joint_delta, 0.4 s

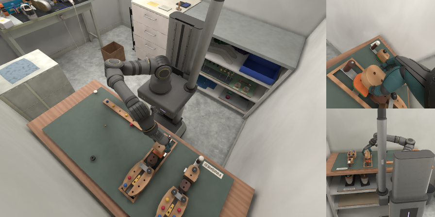R joints 38 79 101 107 -64 62 -21, 399 259 108, 0 0 -100, 1 100 0, 48, tips 12 8 104, 18 69 105, 3 69 105. Torso joints 523. Base. Camera 630 386 773, -49 -30 -82, -59 80 7

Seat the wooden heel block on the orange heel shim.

R499506487502496491498485t501514498i500491499m500495499 B500500500
